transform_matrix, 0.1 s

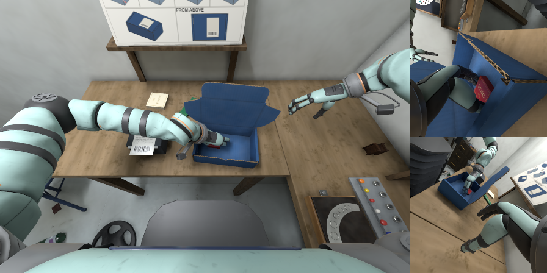R 442 -327 137, 1 8 -100, 18 98 8, 70, tips 13 -2 105, 18 80 105, 3 81 105. L 403 -37 18, 42 -5 -91, 12 99 0, 59, tips 12 -3 104, 17 -75 105, 3 -75 106. Base. Head 0 52. Camera 140 -2 515, 50 0 -87, 0 -100 0
right matrix: -0.984 0.180 0.014 0.442 0.181 0.980 0.082 -0.327 0.001 0.083 -0.997 0.137; gripper: 0.070; thumb: 0.013 -0.002 0.105; index: 0.018 0.080 0.105; middle: 0.003 0.081 0.105
left matrix: -0.899 0.121 0.421 0.403 0.110 0.993 -0.051 -0.037 -0.424 0.000 -0.906 0.018; gripper: 0.059; thumb: 0.012 -0.003 0.104; index: 0.017 -0.075 0.105; middle: 0.003 -0.075 0.106
base: 0.000 0.000 0.000
head: 0.001 0.906

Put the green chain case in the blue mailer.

right matrix: -0.984 0.180 0.014 0.442 0.181 0.980 0.081 -0.327 0.001 0.082 -0.997 0.138; gripper: 0.069; thumb: 0.013 -0.001 0.105
left matrix: -0.899 0.121 0.421 0.403 0.110 0.993 -0.051 -0.037 -0.424 0.000 -0.906 0.046; gripper: 0.062; thumb: 0.012 -0.002 0.104; index: 0.017 -0.077 0.105; middle: 0.003 -0.077 0.106
